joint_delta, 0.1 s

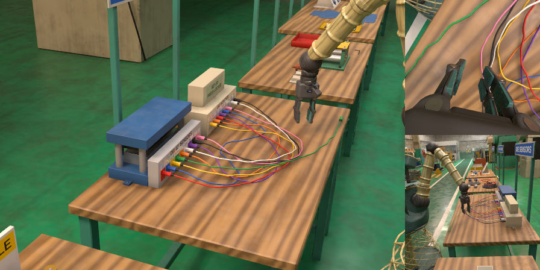R joints 161 -1 -56 134 28 -39 29, 360 -553 934, 2 0 -100, 96 -27 2, 40. Torso joints 486. Base. Camera 1402 1054 1715, -32 -85 -42, -94 35 2

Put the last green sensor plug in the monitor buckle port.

R472493402525552483432500 T499 B500500500
